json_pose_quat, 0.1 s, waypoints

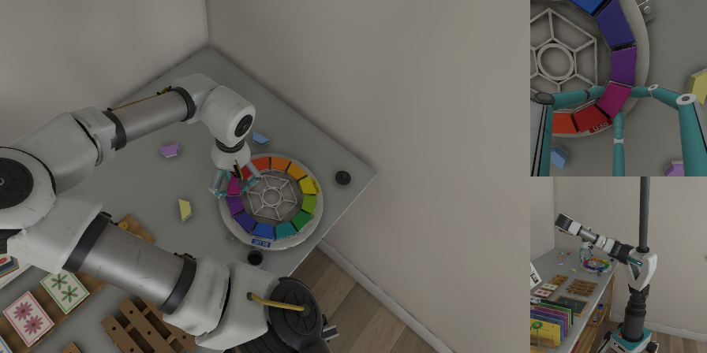R 63 -557 35, 0 0 -100, 88 -47 0, 40, tips 0 -29 200, 22 12 200, -21 13 199. Base. Camera 152 -188 818, -20 -42 -88, -95 30 7
{"arm": {"position": [0.063, -0.557, 0.035], "rotation": [0.003, -0.857, -0.515, 0.000], "gripper": 0.040, "thumb": [0.000, -0.029, 0.200], "index": [0.022, 0.012, 0.200], "middle": [-0.021, 0.013, 0.199]}, "base": [0.000, 0.000, 0.000]}

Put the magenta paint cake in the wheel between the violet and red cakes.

{"arm": {"position": [0.061, -0.556, 0.027], "gripper": 0.025, "thumb": [0.000, -0.020, 0.199], "index": [0.018, 0.005, 0.198], "middle": [-0.017, 0.005, 0.198]}}
